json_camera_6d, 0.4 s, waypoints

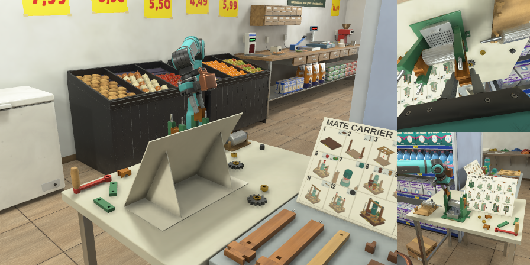R 2 -98 1461, 31 95 1, 69 -23 69, 29. Base. Camera 1401, 0 -95 -31
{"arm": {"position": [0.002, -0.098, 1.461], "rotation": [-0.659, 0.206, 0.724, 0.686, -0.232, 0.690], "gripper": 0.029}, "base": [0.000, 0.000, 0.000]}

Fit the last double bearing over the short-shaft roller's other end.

{"arm": {"position": [0.002, -0.048, 1.478], "rotation": [-0.656, 0.206, 0.727, 0.690, -0.227, 0.687], "gripper": 0.019}, "base": [0.000, 0.000, 0.000]}
